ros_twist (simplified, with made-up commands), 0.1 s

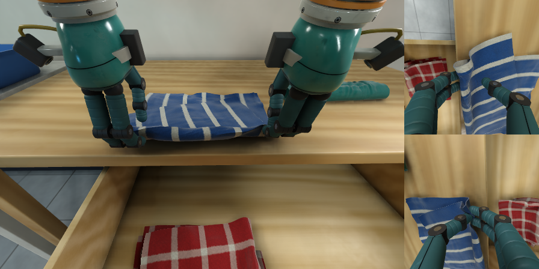R 405 -117 822, 24 0 -97, -97 3 -24, 0, tips 0 -6 145, 12 3 146, -12 5 146. L 402 105 822, 19 -1 -98, 98 -2 19, 35, tips 0 27 145, 12 -25 147, -12 -25 146. Base. Head 0 38. Camera 188 0 971, 79 0 -61, 0 -100 0

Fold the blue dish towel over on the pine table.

right_twist: {linear: {x: 0.000, y: 0.000, z: 0.000}, angular: {x: 0.00, y: 0.00, z: 0.00}}
right_gripper: {position: 0.000}
right_thumb: {thumb_x: 0.000, thumb_y: 0.000, thumb_z: 0.000}
right_index: {index_x: 0.000, index_y: 0.000, index_z: 0.000}
right_middle: {middle_x: 0.000, middle_y: 0.000, middle_z: 0.000}
left_twist: {linear: {x: -0.011, y: 0.000, z: 0.006}, angular: {x: 0.00, y: 0.26, z: 0.00}}
left_gripper: {position: 0.037}
left_thumb: {thumb_x: 0.000, thumb_y: 0.000, thumb_z: 0.000}
left_index: {index_x: 0.000, index_y: 0.000, index_z: 0.000}
left_middle: {middle_x: 0.000, middle_y: 0.000, middle_z: 0.000}
cmd_vel: {linear: {x: 0.000, y: 0.000}, angular: {z: 0.00}}
head: {pan: 0.00, tilt: 0.00}
